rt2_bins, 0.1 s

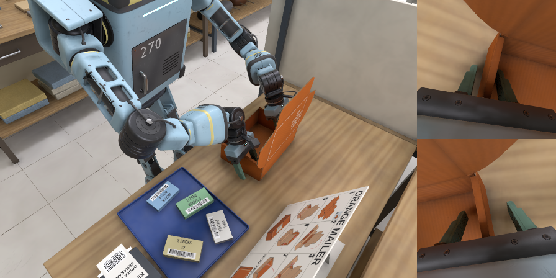R 494 -51 810, 44 -2 -90, -4 -100 0, 76. L 508 198 810, 44 -3 -90, -3 -100 2, 36. Base. Camera 720 -615 1582, -40 56 -73, 82 58 0

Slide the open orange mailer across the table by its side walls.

0 123 128 145 130 128 126 79 122 130 143 128 128 131 172 128 128 128
